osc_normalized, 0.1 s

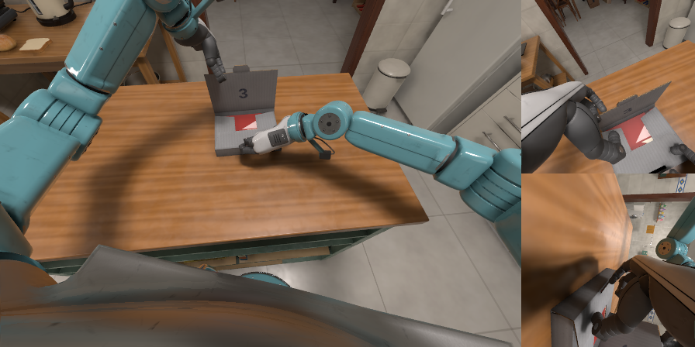R 501 100 40, 57 49 -67, -65 76 0, 40, tips 14 10 116, 15 85 118, 6 43 74. L 576 193 163, -14 -42 -90, -88 -35 31, 26, tips 16 -19 107, 16 -75 108, 6 -44 75. Base. Camera 151 14 463, 50 11 -86, 20 -98 0

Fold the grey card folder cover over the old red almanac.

[0.000, 0.000, 0.000, 0.000, 0.000, 0.000, 0.17, 0.000, 0.000, 0.000, 0.000, 0.000, 0.000, 0.000, 0.000, 0.000, -0.109, -0.031, -0.025, -0.025, 0.027, -0.020, 0.47, 0.000, 0.000, 0.000, 0.000, 0.000, 0.000, 0.000, 0.000, 0.000, 0.000, 0.000, 0.000]
